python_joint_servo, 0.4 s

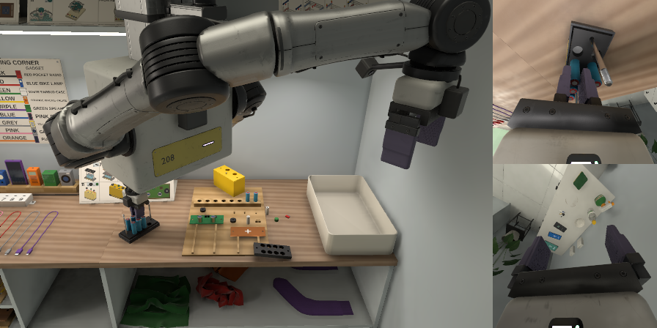R joints 122 0 -104 55 -57 98 -127, 579 31 723, 0 0 -100, 0 100 0, 94. L joints -44 18 -97 70 -51 -69 40, -401 90 74, 0 0 -100, 99 12 0, 16. Torso joints 586. Base. Camera 735 -486 944, -60 64 -47, 72 69 2
right.servo_j([2.123, 0.007, -1.818, 0.952, -0.986, 1.708, -2.225])
right.gripper.move(0.094)
left.servo_j([-0.770, 0.318, -1.694, 1.213, -0.883, -1.196, 0.705])
left.gripper.move(0.016)
torso.move(0.586)
base.move(0.000, 0.000, 0.000)

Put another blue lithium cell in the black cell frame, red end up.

left.servo_j([-0.769, 0.315, -1.693, 1.206, -0.883, -1.192, 0.708])
left.gripper.move(0.031)
